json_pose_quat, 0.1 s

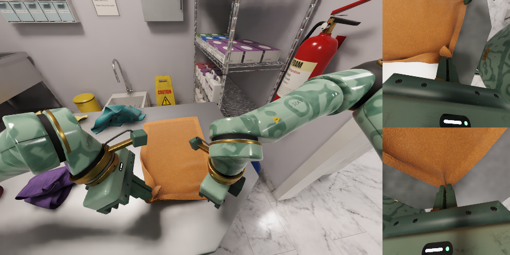R 349 -102 856, 1 1 -100, 71 -70 0, 4. L 364 71 898, -6 -40 -91, -99 -7 9, 3. Base. Head -10 42. Camera 224 -14 1218, 73 -13 -67, -17 -98 0
{"right": {"position": [0.349, -0.102, 0.856], "rotation": [0.004, -0.923, -0.385, -0.008], "gripper": 0.004}, "left": {"position": [0.364, 0.071, 0.898], "rotation": [0.171, 0.721, -0.661, 0.117], "gripper": 0.003}, "base": [0.000, 0.000, 0.000], "head": [-0.174, 0.730]}

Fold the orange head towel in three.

{"right": {"position": [0.352, -0.102, 0.867], "rotation": [0.017, -0.925, -0.380, -0.011], "gripper": 0.001}, "left": {"position": [0.363, 0.073, 0.900], "rotation": [0.174, 0.743, -0.639, 0.095], "gripper": 0.001}}
